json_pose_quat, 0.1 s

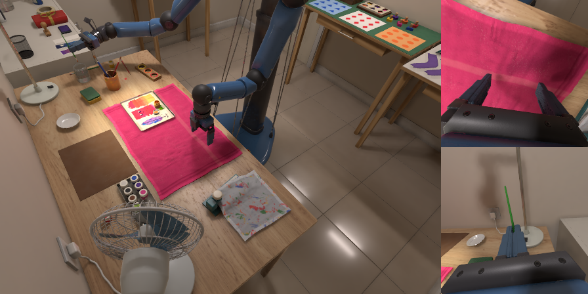R 719 -555 936, 99 9 -7, 10 -99 3, 4. L 531 201 802, 0 0 -100, 0 100 0, 94. Base. Camera 1043 797 1656, -47 -44 -76, -73 69 5
{"right": {"position": [0.719, -0.555, 0.936], "rotation": [0.022, -0.730, -0.045, -0.682], "gripper": 0.004}, "left": {"position": [0.531, 0.201, 0.802], "rotation": [0.000, 0.000, -1.000, 0.000], "gripper": 0.094}, "base": [0.000, 0.000, 0.000]}

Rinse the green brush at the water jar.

{"right": {"position": [0.720, -0.556, 0.934], "rotation": [0.030, -0.730, -0.032, -0.682], "gripper": 0.000}}
